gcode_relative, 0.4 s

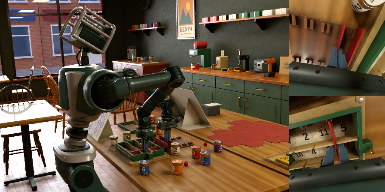R 310 -27 38, 0 1 -100, 1 -100 -1, 16. L 485 45 40, -1 0 -100, -100 -2 1, 3. Base. Camera -385 -1510 621, 42 89 -18, 90 -44 -4

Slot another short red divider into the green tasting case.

T1 G91 G1 X0.1 Y-0.7 Z26.9 A0.2 B0.3 C1.3 S21.7
T2 G91 G1 X0.0 Y0.0 Z0.0 A0.0 B0.0 C0.0 S0.4
